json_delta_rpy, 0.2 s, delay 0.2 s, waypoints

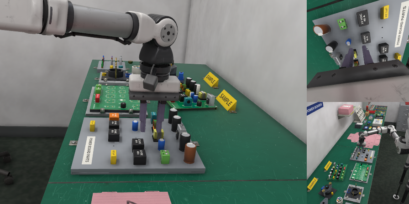R 712 -187 51, 0 0 -100, -100 0 0, 27. Base. Camera 620 -818 342, 14 93 -34, 99 -12 7

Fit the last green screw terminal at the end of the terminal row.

{"arm": {"position": {"x": 25.9, "y": -72.8, "z": -12.4}, "rotation": {"roll": -0.4, "pitch": -0.1, "yaw": 0.6}}, "base": {"forward": 0.2, "left": 0.7, "turn_left": 0.0}}
